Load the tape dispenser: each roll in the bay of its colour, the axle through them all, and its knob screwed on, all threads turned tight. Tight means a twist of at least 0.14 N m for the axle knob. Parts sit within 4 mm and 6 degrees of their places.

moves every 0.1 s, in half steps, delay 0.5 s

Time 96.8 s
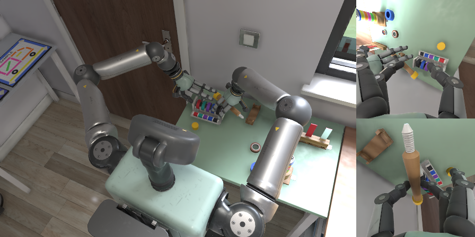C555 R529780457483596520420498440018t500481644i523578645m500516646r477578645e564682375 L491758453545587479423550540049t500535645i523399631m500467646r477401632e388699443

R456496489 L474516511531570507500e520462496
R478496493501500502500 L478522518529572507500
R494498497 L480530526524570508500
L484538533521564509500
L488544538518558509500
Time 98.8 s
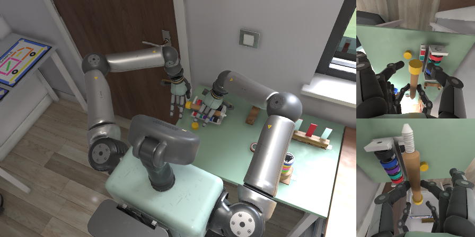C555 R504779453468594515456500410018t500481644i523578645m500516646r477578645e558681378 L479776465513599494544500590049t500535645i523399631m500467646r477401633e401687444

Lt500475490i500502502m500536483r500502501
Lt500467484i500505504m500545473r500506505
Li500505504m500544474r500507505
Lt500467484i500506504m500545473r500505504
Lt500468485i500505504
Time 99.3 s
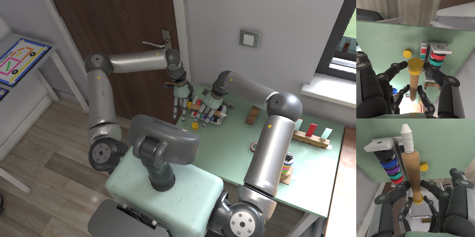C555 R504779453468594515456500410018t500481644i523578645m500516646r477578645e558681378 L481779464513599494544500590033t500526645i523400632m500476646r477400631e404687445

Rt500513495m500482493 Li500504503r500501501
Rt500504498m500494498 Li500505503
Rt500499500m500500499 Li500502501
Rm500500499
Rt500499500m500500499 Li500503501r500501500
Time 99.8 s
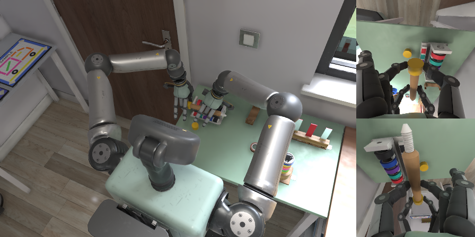C555 R504779453468594515456500410018t500481644i523578645m500516646r477578645e558681378 L481779464513599494544500590028t500524644i523408638m500478645r477410639e404687445

Rt500499500
Rt500497500m500502500 Li500505503r500501501
Rt500493500i500508496m500507501r500508496 Li500506503m500546473r500505503
Rt500490500i500514492m500511501r500514492 L500498496
Ri500514492r500514492 Li500503501r500502501
Ri500513491r500513491 Li500503501r500501500
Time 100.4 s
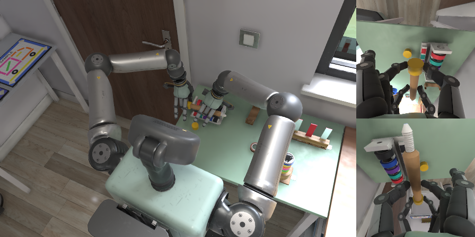C555 R504779453468594515456500410022t500479644i523578645m500519646r477578645e558681378 L481779464513599494544500590028t500524644i523413641m500478645r477411640e404687445

Ri500511491m500503500r500510493
Ri500509493r500508494 Lr500502501
Ri500506495r500506496 Lr500503502
Rr500504497
R501494497
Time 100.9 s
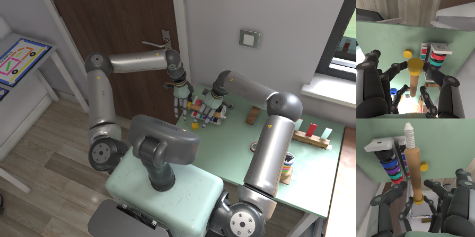C555 R504779453468594515456500410039t500471645i523590639m500527646r477589639e558681378 L481779463513599494544500590028t500524644i523421644m500477645r477416643e404687445

R501488497i500503497 Lr500500499
R504478495i500504496
R505466493i500504496
R507460492 Lr500503501
R505462493500502500500t500498500m500502500 L498498501
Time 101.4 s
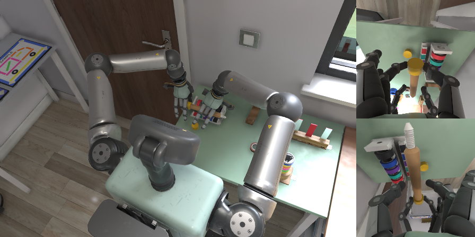C555 R504779453468594515456500410044t500469645i523601631m500530647r477602630e558681378 L481779463513599494544500590028t500524644i523422645m500477645r477418644e404687445

R501470493502510499500t500497500m500503500 L488498511
R494480489504518500500 L475498525
R489490488507528501500 L451502548502500499500
R484496486507534501500e510496493 L429506571
R475510486510540502500e506504499 L416510585
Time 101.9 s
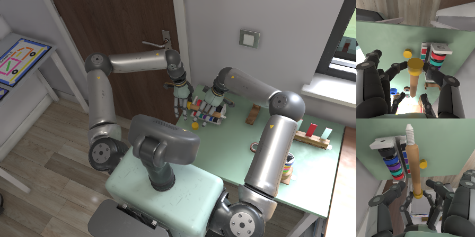C555 R505772453468594515456500410044t500469645i523599632m500530647r477602629e559677375 L481779463513599494544500590028t500524644i523422645m500477645r477420644e404687445

R469524489512542505500e504518507 L412514587
R468542490513542507500 L412522587503502501500
R466552491514544509500 L414526586
R464562492515544510500 L417532582
R468566494515542512500 L425534573
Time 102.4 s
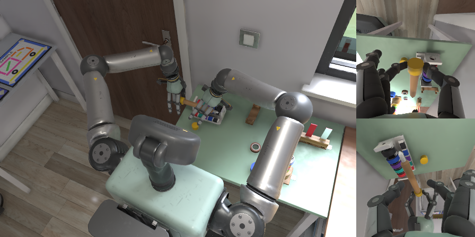C555 R503768451473593525439503421049t500466645i523599632m500533647r477602629e562675372 L471780474513599494544500590028t500523644i523422645m500477645r477422645e398689444

R473566496515538512500e481558528 L446530551
R480562497514534513500e479554525 L467520531
R486548499513526511500 L488508511503500501500
R492536497509520509500
R496518497505512506500
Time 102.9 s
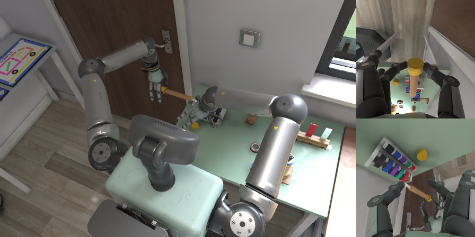C555 R494780450482587546412506453049t500466644i523599632m500533646r477602629e561683377 L448787498514599493544500590028t500523644i523422645m500477645r477422645e396693444

hold
R501500497
hold
hold
hold
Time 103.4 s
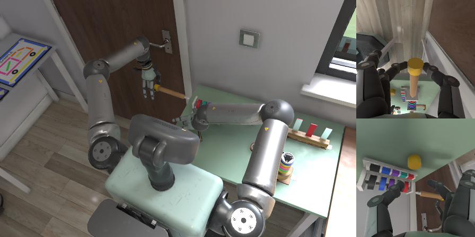C555 R489795450488579560402500480049t500466644i523599632m500533646r477602629e557697383 L439792507513599494544500590028t500523644i523422645m500477645r477422645e399697446

R501510497 L502512495499500498500
R502526499502500499500 L503526492498498496500
R502544499 L511534487497498495500
R504552498t500501500i500503497m500498500 L523534483497498495500
R504542498500498500500t500505500m500495500 L531520481
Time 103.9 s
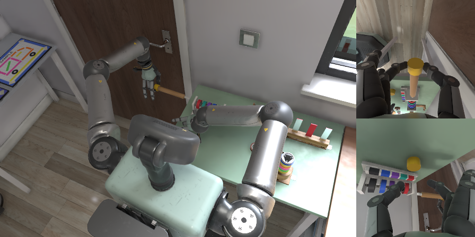C555 R489796450488579561402499482049t500466644i523599632m500533646r477602629e557698383 L439792507513599494544499590028t500523644i523422645m500477645r477422645e398697446

R503530496t500508500m500492500e493516504 L534504480501500497500
R500512496t500511500m500490500e493506504 L535494481
R498502496t500501500m500497500 L533496481
Rt500507499i500502498m500489497r500498501 L534498480
Rt500512496i500499500m500480493r500495504 L535498481
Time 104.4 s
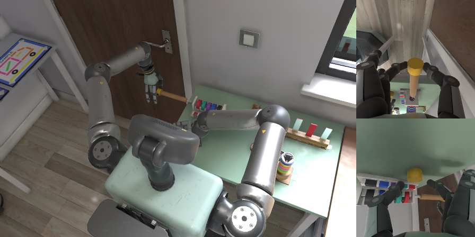C555 R489806450489579561402500482048t500466645i523599632m500532647r477602629e556704384 L443800504516598492543500590028t500523644i523422645m500477645r477422645e398701446

Rt500517494i500496503m500475490r500494505 L534496482
Ri500496503m500477491r500494505 L533496481
Rt500517495i500496503m500476491r500494505 L531496481
Rt500516495i500497502r500493505 L526498484
Ri500497502r500493505 L515498490
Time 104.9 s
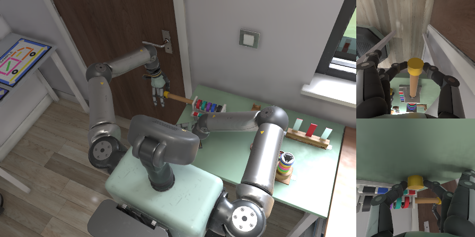C555 R489809450488579561402500481031t500474645i523597634m500523646r477601631e555707384 L452800500517598493543499590028t500523644i523422645m500477645r477422645e399702446

Rm500475490r500494504
Rr500495503
hold
R502498499 L504496498
R502484499i500498501r500497501 L516498492
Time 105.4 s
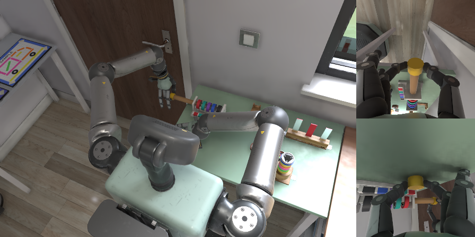C555 R489809450488579560402500481029t500476644i523591638m500522646r477592638e555707384 L460800496517598493543499590028t500523644i523422645m500477645r477422645e402702447

R504468498500502500500 L532498483
R506452495497512515500r500497502 L546498476
R514444493492526531500r500496502 L554498474
R527446491487534543500e564496466 L556498473
R537452489481540550500r500499500e572504457 L553498472
R542460489480542551500r500499500e575514449 L542498478497500499500
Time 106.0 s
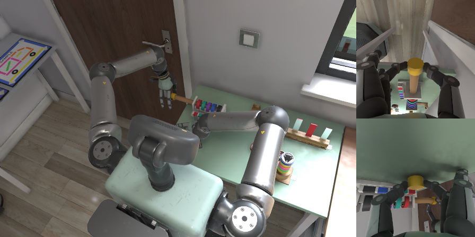C555 R489808450488579560402500481029t500476644i523588641m500522646r477585642e556706384 L461800496517598493543499590028t500523644i523422645m500477645r477422645e403702447

R544470488478542552500r500498501e571526449 L529498482
R545476492477540551500e563528449 L525496487
R547480491474540550500e557528450 L522498486
R548484493471540549500e549526452 L524496485
R549488495470540550500e541528454 L524498485
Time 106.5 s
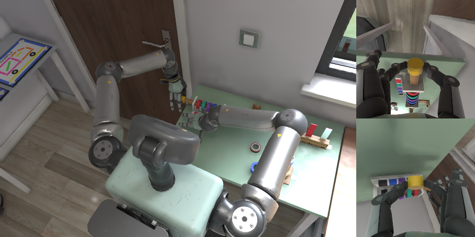C555 R494795449479580557405470507029t500476644i523584643m500522646r477580645e570703376 L475801489517598493543499590028t500523644i523422645m500477645r477422645e409702448

R550492496469538548500 L523498488
R554494499466538547500 L521498489
R555498501464538544500
R554504503464538544500 L506496495
R556510507460536544500
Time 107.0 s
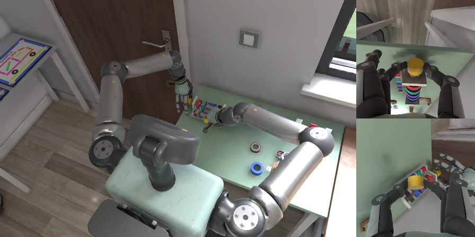C555 R506789446462578550440438551029t500476644i523584643m500522646r477578645e587710362 L482801486517598492543500590028t500523644i523422645m500477645r477422645e414703449

R558516512460536544500
R560522520459536542500e492526506
R560532527457532538500
R553538536463526533500
R543542539471522527500
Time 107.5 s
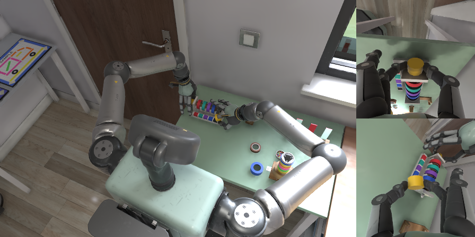C555 R520788447446573542492446584029t500476644i523584643m500522646r477578645e594718351 L486801484517598492543500590028t500523644i523422645m500477645r477422645e416703449

R532534531480514517500
R517520520490508507500
R506510508496504502500
R502502499
hold
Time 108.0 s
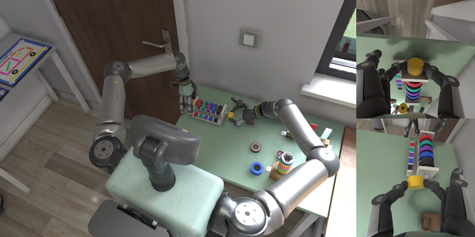C555 R536796453432564534534487593029t500476644i523584643m500522646r477578645e591726354 L486801484517598492543500590028t500523644i523422645m500477645r477422645e416703449

hold
R491502505501500497500
R482506509498500496500
R474506511
R471500513
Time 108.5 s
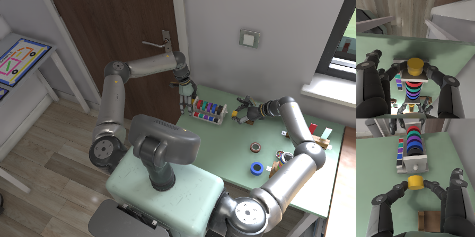C555 R540801458428562533542501591029t500476644i523584643m500522646r477578645e584729361 L486801484517598492543500590028t500523644i523422645m500477645r477422645e416703449

R473498509
R479498507
R484498504
R489498501
R493498499498500501500
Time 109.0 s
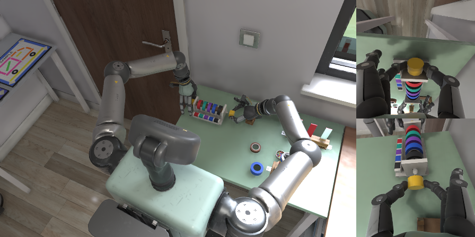C555 R536803461429563532542501591029t500476644i523584643m500522646r477578645e582730364 L486801484517598492543500590028t500523644i523422645m500477645r477422645e416703449

R493498499495500503500
R495498498491500505500
R495498498493500504500
R495498498496500502500
hold
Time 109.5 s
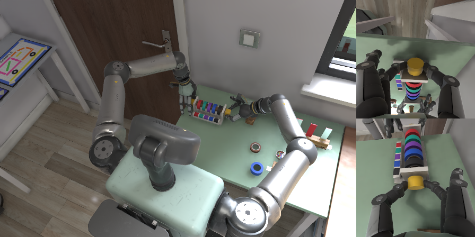C555 R532803463430563532542501591029t500476644i523584643m500522646r477578645e579730366 L486801484517598492543500590028t500523644i523422645m500477645r477422645e416703449

hold
R496498497t500508498i500503498m500487496
R498498496t500499500i500501500m500499500
R500498496m500501500
R499498494499500498500
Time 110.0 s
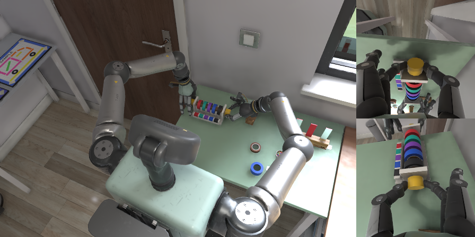C555 R532803463428563529543507590029t500476644i523584643m500522646r477578645e577730368 L486801484517598492543500590028t500523644i523422645m500477645r477422645e416703449

R499496489498498488500t500499500
R497494486495498473500m500501500r500502499
R494506485494498467500t500496500i500503498m500504500r500505498
R494520489495498469500t500497500
R503518510496498480500i500502499m500501499
R513502529500500491500i500501499
R508484520501500497500i500506496r500506496
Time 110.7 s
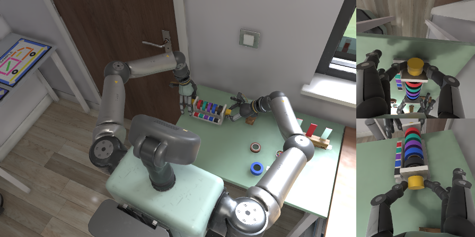C555 R533803463430566528542506590033t500474644i523584643m500525646r477578645e577728368 L486801484517598492543500590028t500523644i523422645m500477645r477422645e416703449

R501470502t500499501i500507495m500500501r500510494
R501462497i500506496r500510493e502476504
R504464503i500506496
R507468512i500505496
R506476511t500503499
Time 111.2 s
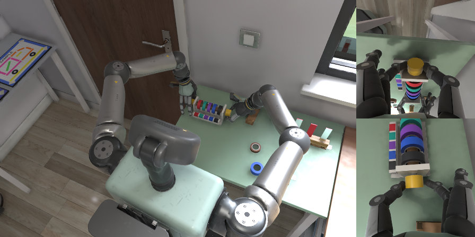C555 R534806464446581524541500591040t500471644i523588641m500529646r477583643e573723373 L486801484517598492543500590028t500523644i523422645m500477646r477422645e416703449

R489486470
R471496432t500502499e560526450
R483506450t500499500i500503497r500504497
R501516493i500505496r500506496
R505526513i500505496r500506496
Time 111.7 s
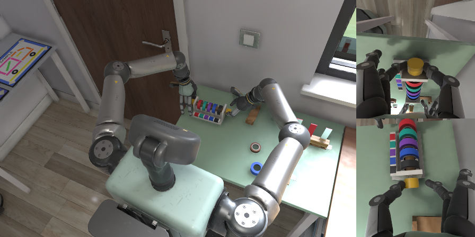C555 R534798466447581525541500591043t500468645i523594637m500529647r477593636e572718375 L486801484517598492543500590028t500523644i523422645m500477646r477422645e416703449

R503532510r500504497
R500532500r500501499
R499528494 L500496496
R506518511m500498499r500502498
R513506529r500502498
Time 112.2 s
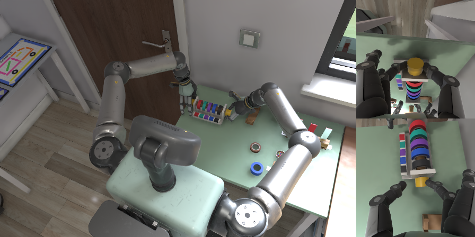C555 R532798460447581525541499591042t500470644i523598633m500529647r477597634e579721369 L486801484517598492543500590028t500523644i523422645m500477646r477422645e416703449

R509484522i500501499
R500470500
R500462496i500501499m500501500
R505462504r500503498
R507468514t500502500
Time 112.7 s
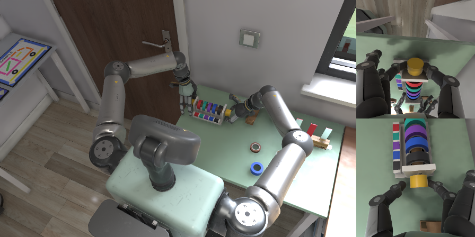C555 R533806462446581524541500591042t500470645i523601631m500529647r477598633e575725371 L486801484517598492543500590028t500523644i523422645m500477646r477422645e416703449

R506476511r500504496
R487488471
R471496432r500502498
R482504448
R501512493r500501499
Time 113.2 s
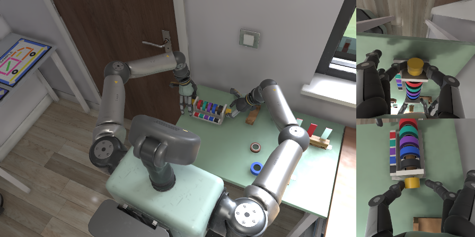C555 R534799466446581525541500591043t500468645i523602630m500529646r477598633e572721374 L486801484517598492543500590028t500523644i523422645m500477646r477422645e416703449

R503524514
R504530512t500499500m500500501
R500532500
R499530494
R506520508
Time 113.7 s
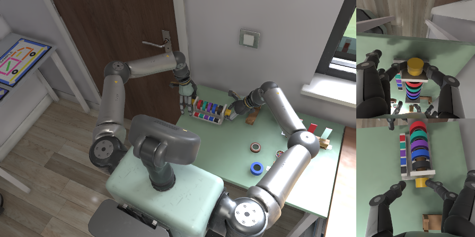C555 R531797459447581525542499591042t500470645i523602630m500529646r477602630e580722368 L486801484517598492543500590028t500523644i523422645m500477646r477422645e416703449

R513506529m500498500
R508486523
R502470504i500501499
R500462496t500501500
R503464501
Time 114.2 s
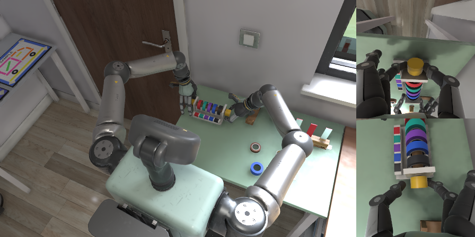C555 R532805461446581524541500591044t500469645i523602630m500530647r477602629e576726370 L486801484517598492543500590028t500523644i523422645m500477646r477422645e416703449

R508468511
R507474514
R489488479t500503499e512512489
R470496434t500501500e557538450
R480502440
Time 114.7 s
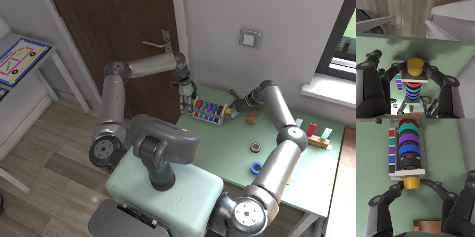C555 R533802465446581524541500591044t500468645i523602629m500529647r477602629e572723374 L486801484517598492543500590028t500523644i523422645m500477646r477422645e416703449

R498510483
R504522512
R505530513
R501532502m500501500
R499532494
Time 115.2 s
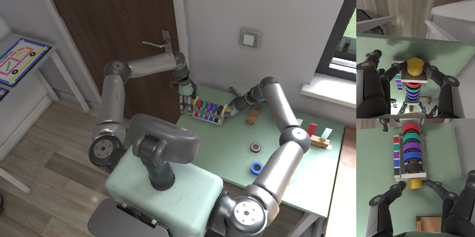C555 R531797462447581524541500591042t500469645i523603629m500529647r477602629e576724370 L486801484517598492543500590028t500523644i523422645m500477646r477422645e416703449

R503522505
R512510527m500499499
R511490526
R501474506
R500464496
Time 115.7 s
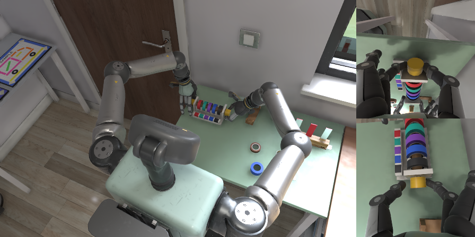C555 R531803461446581524541500591043t500469645i523603629m500530647r477602629e575727370 L486801484517598492543500590028t500523644i523422645m500477646r477422645e416703449

R504460500
R507466510t500502499
R508472519t500503499
R492484489
R474494441t500503499e553540454
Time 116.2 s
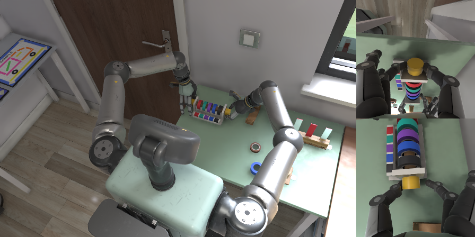C555 R533804465446581524541500591043t500468645i523603629m500529646r477602629e570727374 L486801484517598492543500590028t500523644i523422645m500477646r477422645e416703449

R476500433t500501500e552548448
R495508473
R504520507t500499500
R504528516
R504526512m500500501
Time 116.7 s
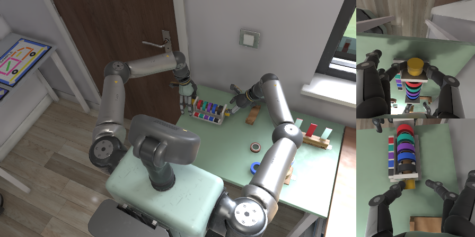C555 R533797467447581524541500591043t500469645i523603629m500529646r477602629e570723375 L486801484517598492543500590028t500523644i523422645m500477646r477422645e416703449

R505512509
R505500506
R501496502
hold
R501498497
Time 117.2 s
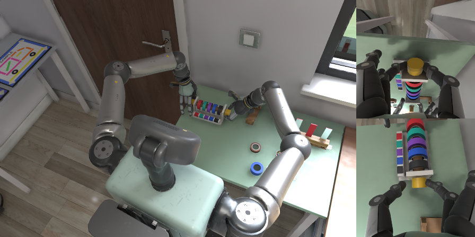C555 R531800461447581525541500591042t500470645i523603629m500529646r477602629e575729370 L486801484517598492543500590028t500523644i523422645m500477646r477422645e416703449

hold
R501498493500502500500
R500498487
R500504482
R496516484
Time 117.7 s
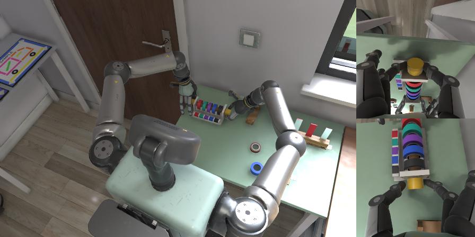C555 R532802463446581524541500591043t500469645i523603629m500529647r477602629e572729373 L486801484517598492543500590028t500523644i523422645m500477646r477422645e416703449

R501522497
R509516522
R511496530
R504476512
R500468496
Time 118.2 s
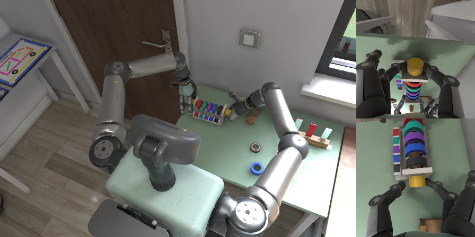C555 R532803461447581525542500591043t500469645i523603629m500530647r477602629e574730371 L486801484517598492543500590028t500523644i523422645m500477646r477422645e416703449

R503464496
R505464506t500502500
R509470518t500504500
R502480504
R483490464t500505500
